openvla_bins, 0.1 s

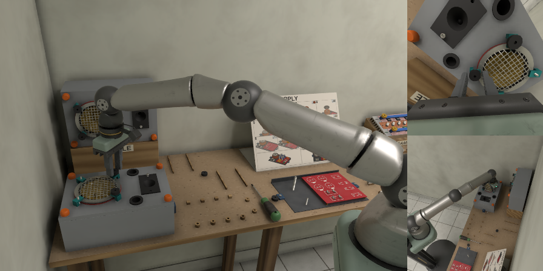R -271 100 916, -8 88 47, -40 41 -82, 30. Base. Camera 670, 4 -89 -45

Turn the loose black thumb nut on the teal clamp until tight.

128 128 128 128 128 128 71 128 128 128
